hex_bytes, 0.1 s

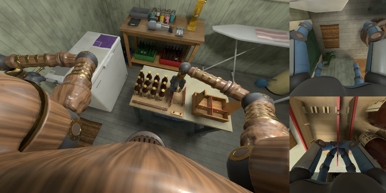R 284 799 493, 0 100 0, -50 0 87, 6, tips 0 -13 178, 12 1 178, 1 12 178, -12 -2 177. L -739 641 380, 0 100 -1, 90 0 44, 195, tips 0 110 179, 110 0 179, 0 -110 179, -110 0 179. Base. Camera 878, 0 89 46, 100 0 0

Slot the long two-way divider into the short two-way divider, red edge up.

801800740800800800FFF800800800800800800800800800800800800800800800800800800000800800800800800800800800800800800800800800800
